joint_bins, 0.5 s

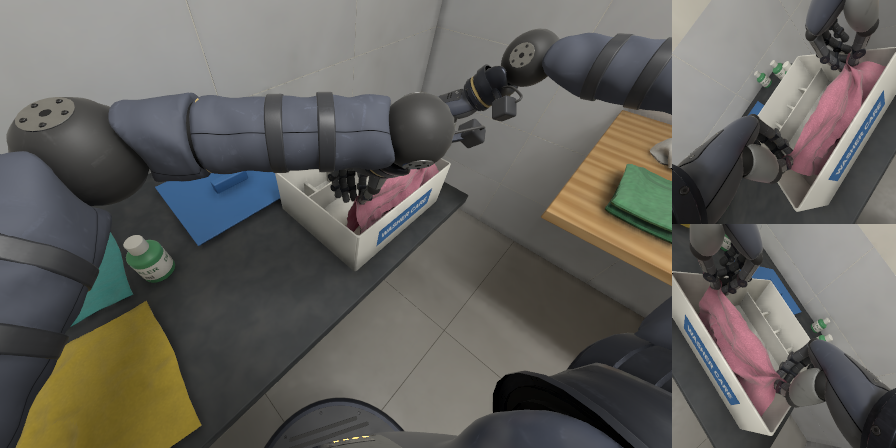R joints -48 115 44 97 125 -47 -39, 547 -325 149, 8 -3 -100, 60 80 3, 0, tips 17 42 123, 21 58 126, 4 55 125, -12 51 121, -28 52 109. L joints 100 -11 -89 90 63 -102 100, 455 -156 149, 2 8 -100, -100 -7 -3, 0, tips 16 -42 123, 21 -56 125, 4 -54 125, -12 -50 122, -28 -52 109. Torso joints 589. Base. Head -15 50. Camera 125 -20 496, 62 -17 -77, -26 -97 0

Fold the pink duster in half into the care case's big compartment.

105 142 132 117 135 140 110 0 128 128 128 128 128 128 128 128 128 128 128 128 128 128 128 118 136 117 128 120 143 115 0 128 128 128 128 128 128 128 128 128 128 128 128 128 128 128 128 128 128 128 128 128
